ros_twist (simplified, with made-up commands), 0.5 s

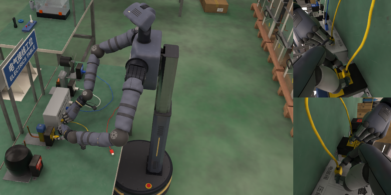R 512 163 57, 75 2 -66, -4 100 -1, 6, tips 15 32 123, 16 61 125, 7 45 63, -10 43 56, -22 42 51. L 512 303 57, 78 -1 -62, 4 100 3, 7, tips 16 -31 124, 16 -61 125, 7 -44 64, -10 -42 57, -22 -42 52. Base. Camera -21 1491 1481, 1 -75 -66, -99 -8 7

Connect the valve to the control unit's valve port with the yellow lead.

right_twist: {linear: {x: 0.000, y: 0.000, z: 0.000}, angular: {x: 0.00, y: 0.00, z: 0.00}}
right_gripper: {position: 0.000}
right_thumb: {thumb_x: 0.000, thumb_y: 0.000, thumb_z: 0.000}
right_index: {index_x: 0.000, index_y: 0.000, index_z: 0.000}
right_middle: {middle_x: 0.000, middle_y: 0.000, middle_z: 0.000}
right_ring: {ring_x: 0.000, ring_y: 0.000, ring_z: 0.000}
right_little: {little_x: 0.000, little_y: 0.000, little_z: 0.000}
left_twist: {linear: {x: 0.017, y: 0.002, z: 0.000}, angular: {x: 0.05, y: -0.01, z: -0.10}}
left_gripper: {position: 0.000}
left_thumb: {thumb_x: 0.002, thumb_y: -0.014, thumb_z: -0.006}
left_index: {index_x: 0.003, index_y: 0.016, index_z: -0.006}
left_middle: {middle_x: 0.000, middle_y: -0.002, middle_z: -0.001}
left_ring: {ring_x: 0.000, ring_y: -0.001, ring_z: -0.003}
left_little: {little_x: 0.000, little_y: 0.000, little_z: -0.002}
cmd_vel: {linear: {x: 0.000, y: 0.000}, angular: {z: 0.000}}
